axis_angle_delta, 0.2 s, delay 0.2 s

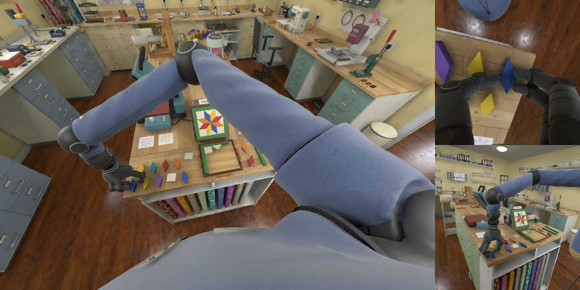R 499 339 15, 0 0 -100, -15 99 0, 22, tips 0 -24 159, 15 20 160, -15 20 160. Base. Head -12 52. Camera 130 -16 718, 59 -13 -80, -22 -98 0

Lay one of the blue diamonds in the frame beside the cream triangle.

position: 0.2 -1.1 2.7; rotation: -0.05 -0.03 1.00 0.5; gripper: 0.8; thumb: 0.0 0.4 -0.1; index: 0.0 -0.3 -0.1; middle: 0.0 -0.4 -0.1
base: 0.0 0.0 0.0
